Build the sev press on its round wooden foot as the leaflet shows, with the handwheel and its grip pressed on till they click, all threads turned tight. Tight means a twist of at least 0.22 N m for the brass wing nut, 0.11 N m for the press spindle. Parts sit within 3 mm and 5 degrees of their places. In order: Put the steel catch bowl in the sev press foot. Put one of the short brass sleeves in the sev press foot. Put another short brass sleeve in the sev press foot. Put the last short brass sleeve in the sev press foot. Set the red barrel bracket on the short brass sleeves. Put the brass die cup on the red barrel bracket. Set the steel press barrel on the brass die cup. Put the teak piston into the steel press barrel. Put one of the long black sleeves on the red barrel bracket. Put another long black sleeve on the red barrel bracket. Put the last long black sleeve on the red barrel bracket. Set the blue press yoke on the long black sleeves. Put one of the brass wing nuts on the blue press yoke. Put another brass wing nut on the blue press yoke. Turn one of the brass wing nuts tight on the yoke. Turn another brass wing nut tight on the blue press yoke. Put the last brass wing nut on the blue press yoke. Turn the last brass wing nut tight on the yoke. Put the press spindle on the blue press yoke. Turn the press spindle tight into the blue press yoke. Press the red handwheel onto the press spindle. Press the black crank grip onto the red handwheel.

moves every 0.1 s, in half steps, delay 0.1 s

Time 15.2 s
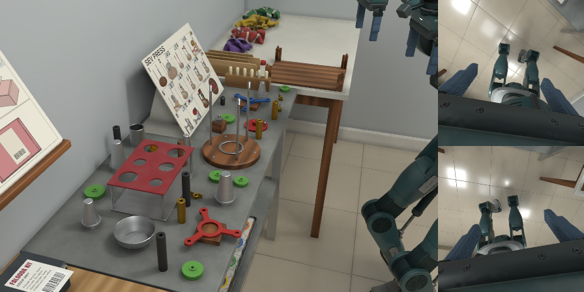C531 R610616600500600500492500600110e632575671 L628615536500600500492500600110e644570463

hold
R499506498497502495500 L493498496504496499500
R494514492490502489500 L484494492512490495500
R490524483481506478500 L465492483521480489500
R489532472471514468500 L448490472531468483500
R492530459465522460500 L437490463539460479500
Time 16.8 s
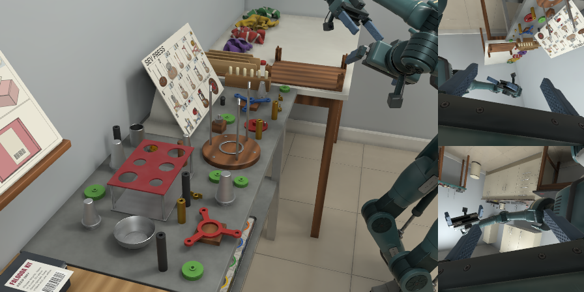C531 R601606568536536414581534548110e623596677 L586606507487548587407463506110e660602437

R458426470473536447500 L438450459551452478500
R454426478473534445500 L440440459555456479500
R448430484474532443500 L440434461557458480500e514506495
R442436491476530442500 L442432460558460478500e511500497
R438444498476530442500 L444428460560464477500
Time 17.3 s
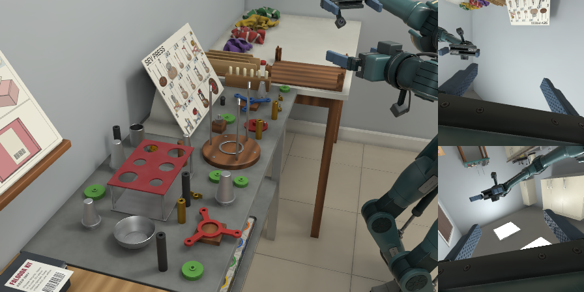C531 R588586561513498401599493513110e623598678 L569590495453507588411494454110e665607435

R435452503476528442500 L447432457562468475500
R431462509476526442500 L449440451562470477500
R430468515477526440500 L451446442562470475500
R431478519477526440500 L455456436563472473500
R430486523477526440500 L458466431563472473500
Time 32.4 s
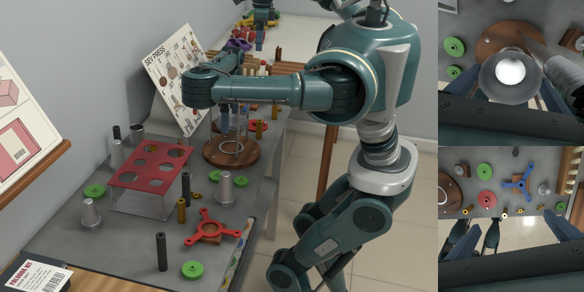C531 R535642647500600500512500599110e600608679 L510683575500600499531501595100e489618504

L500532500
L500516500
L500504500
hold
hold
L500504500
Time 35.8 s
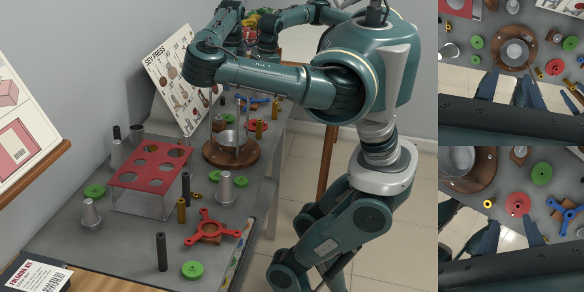C531 R534672613489599494452500588040e588621675 L508646570499600500532501595040e491600499

R498558431497466505500 L463518412498508499500
R499542450497474505500 L464534408500508500500
R502526469497484503500 L464536408500508500500
R502510486 L464536408500508500500
L464536408500508500500e543524408
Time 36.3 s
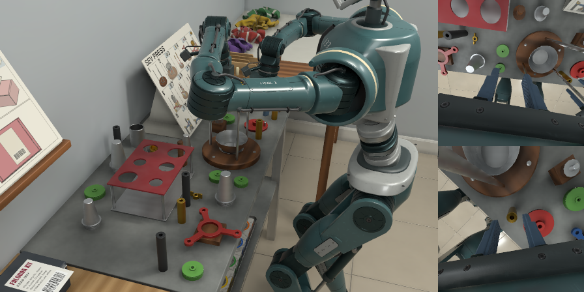C531 R534684599487599489432500573040e580630670 L498652545500600500540500592040e495607473

R500500500500500500500 L462536407500508500500e549518416
L464536410498508501500
L464536408498508501500
L464536408500508500500
L462534407500508500500
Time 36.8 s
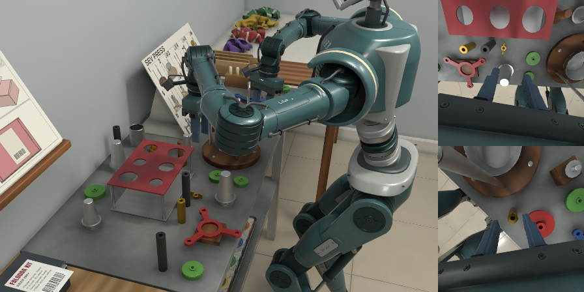C531 R534684599487599489432500573040e580630670 L488662519500600500547500588040e509613450

L462536407500508500500
L464540410500508500500
L466544417498508501500
L475556438499506502500
L484566459500504500500
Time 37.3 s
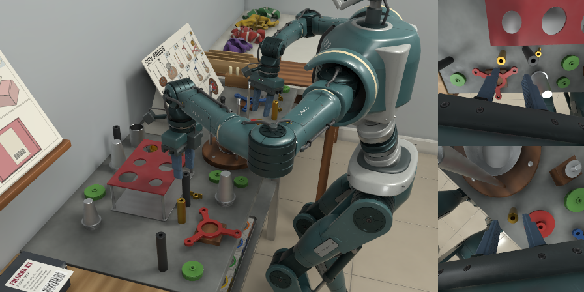C531 R534684599487599489432500573040e580630670 L478674495500600500553500585040e524617437

L491554479
L497534495
L500516500
hold
hold
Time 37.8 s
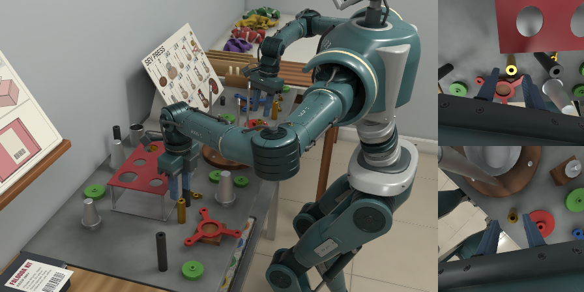C531 R534684599487599489432500573040e580630670 L477684491501600500554500584040e526618436

hold
R498508501
R498516501
R499528502
R499536502
R499534502e502510499
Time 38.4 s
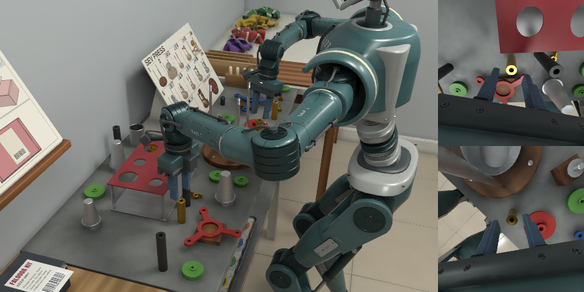C531 R534687599487599489432500573040e580632670 L477684492501600500554500584040e526618436

R500528500
R500520500
R500514500
hold
hold
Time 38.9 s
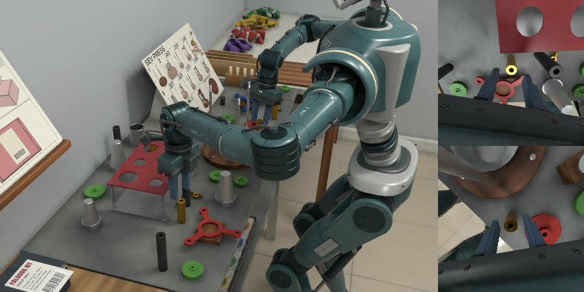C531 R534694599487599489432500573040e581635669 L477684492501600500554500584040e526618436

R500500500500500500476
hold
hold
hold
hold
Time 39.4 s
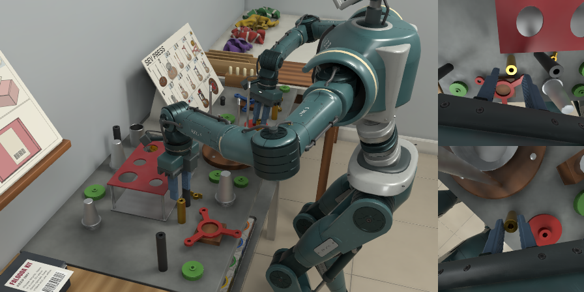C531 R534695599487599489432500573021e581635669 L477684492501600500554500584040e526618436

hold
R500500500500500500491
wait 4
R500488500
R500474500
R500464500
R500456500
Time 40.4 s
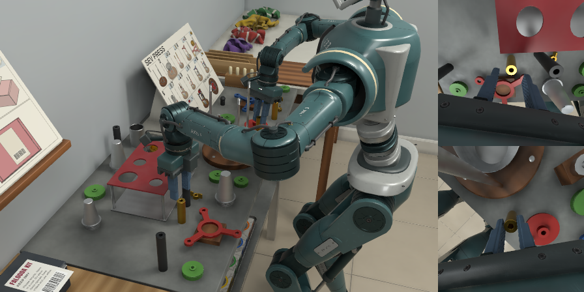C531 R534691599487599489432500573021e581634669 L477684492501600500554500584040e526618436

R500446500
R500438500
R500420500
R500404500
R500394500e492440500
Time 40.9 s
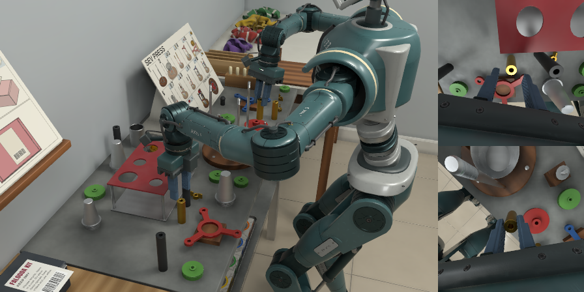C531 R534673599487599489432500573021e580626670 L477684492501600500554500584040e526618436

R500394500e491438496 Le499500502
R500394500e493440494
R500394500
R496392499
R491396496
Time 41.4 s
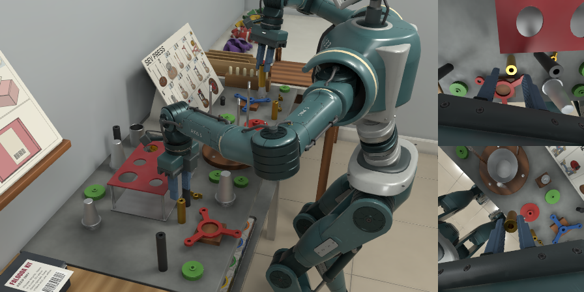C531 R534643599488599488432500573021e578609669 L477684492501600500554500584040e526618436

R469416486500496500500
R445440475500492500500
R423474463500490500500 L500502500
R408502457500490500500
R404520456499490502500
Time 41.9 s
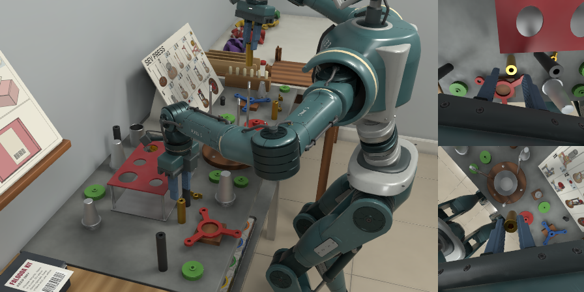C531 R520626592489599488428501569021e568599659 L477684492501600500554500584040e526618436

R406524457499490502500
R412524458499490502500
R421522463499490502500e460502440
R443516473499492502500e474498456
R465510484
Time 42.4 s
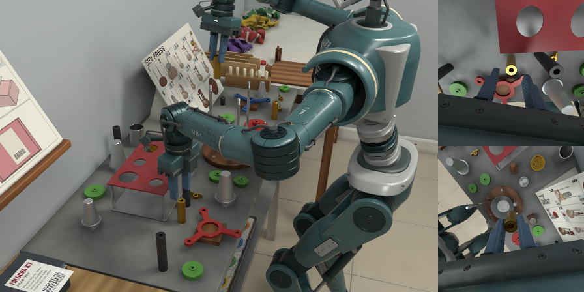C531 R496632581490599486421501562021e553601642 L477684492501600500554500584040e526618436

R483504495
hold
R500500500
hold
R502502501500500500507 L500502500
R502508501 L500512500
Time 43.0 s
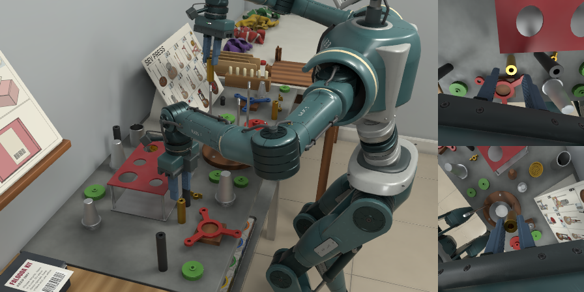C531 R493633580490599486421500561021e551601638 L477684492501600500554500584040e526618436

R501516498502500501500 L499526502
R501518498 L499538502
R500516500 L500542500
R499518502 L501532498
R502522501500502500500 L500520500
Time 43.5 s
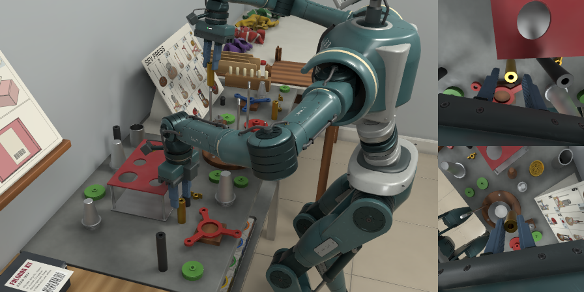C531 R493637580489599487421499561021e551603639 L477692492501600500554500584040e524619437

R500522500500514500500 L500510500
R500520500500530500500 L500504500499500502497
R500516500500542500500
R500514500498540499500 L500500500500500500497
R500518500498504499500
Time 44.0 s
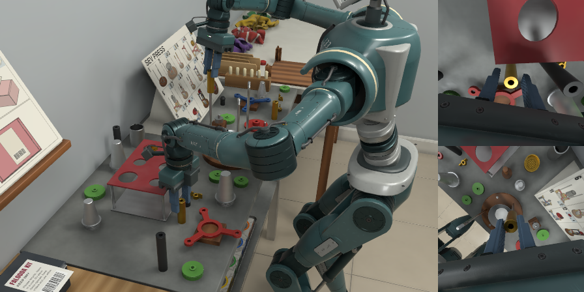C531 R493643580487599490435499576021e551605640 L477695492500600500554500584037e524619437

R500524500500464500500 L500500500500500500497
R500532500495456505500e508524519
R500536500487468511500 L500498500500500500497
R501542498479484517500 L502498501
R499544498474494522507 L500500500500500500497
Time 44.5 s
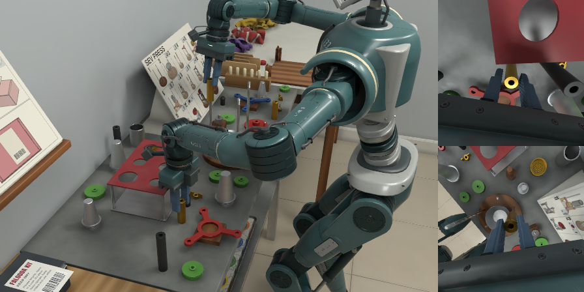C531 R493651580486597482422500563022e553611644 L477695492500600500554500584029e524619437

R499546498472498521500
R499544498472500521500 L500500500500500500497
R499546498472500521500
R499554498474500520500 L500500500500500500497
R499568498484500512500
